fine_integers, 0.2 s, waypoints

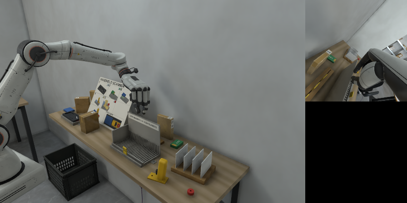R 620 -313 210, -17 -13 -98, -16 -98 15, 3, tips 21 49 176, 22 84 178, 9 62 105, -14 57 94, -30 55 84. Base. Camera -225 -934 643, 79 51 -35, 54 -84 -3
61978,-31327,20964,29791,-2526,-2369,274,2100,4874,17626,2225,8385,17812,872,6170,10533,-1363,5691,9386,-3021,5517,8441,0,0,0

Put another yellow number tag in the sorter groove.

63631,-31646,20252,29815,-69,-2230,304,2099,4858,17629,2215,8361,17815,834,6180,10503,-1373,5699,9351,-2986,5513,8430,-1,0,0
